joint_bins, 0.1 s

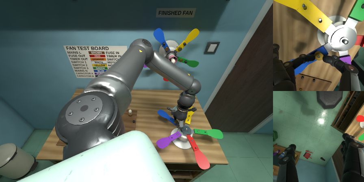R joints -39 143 49 102 -77 37 54, 522 -270 453, 0 0 -100, 0 100 0, 126, tips 0 -75 145, 23 74 147, 0 74 147, -23 74 147. L joints 96 51 -125 98 -60 -4 -154, 511 355 117, 3 7 -100, -34 -94 -7, 18, tips 0 20 129, 23 -101 130, 0 -16 129, -23 -103 129. Torso joints 872. Base. Head 64 42. Camera 92 75 785, 32 66 -67, 90 -44 0

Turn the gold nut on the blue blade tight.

128 128 128 128 128 128 128 255 128 128 128 128 128 128 128 128 128 128 128 128 125 128 134 125 122 129 163 41 128 129 128 128 128 128 128 128 128 128 128 128 128 128 128 128 128 128
